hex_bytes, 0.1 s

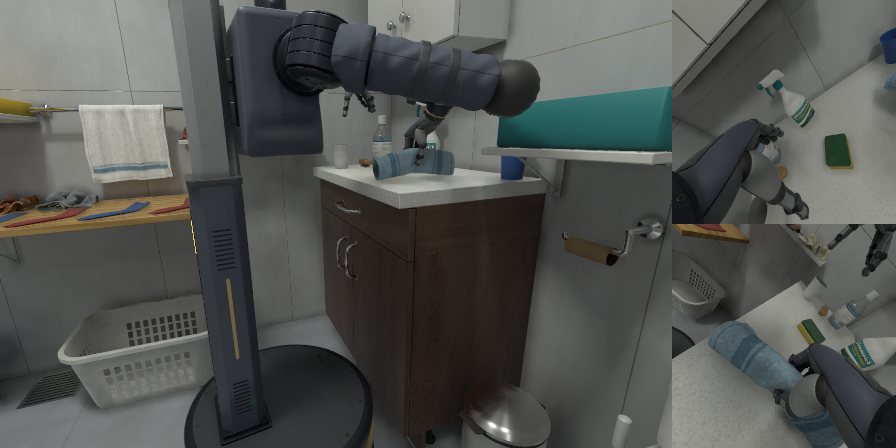R 235 82 1004, 0 100 0, -44 0 90, 10, tips 16 37 123, 21 61 125, 4 63 124, -13 60 122, -27 61 110. L 87 -82 1283, 13 99 5, -90 14 -40, 96, tips 15 12 123, 21 -106 124, 4 -107 125, -12 -107 121, -28 -101 104. Base. Camera 1000, -1 26 97, 100 3 0

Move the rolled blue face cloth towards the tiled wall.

7F28057F780180281BFFF800800800800800800800800800800800800800800800800800800800800800000800800800800800800800800800800800800800800800800800800
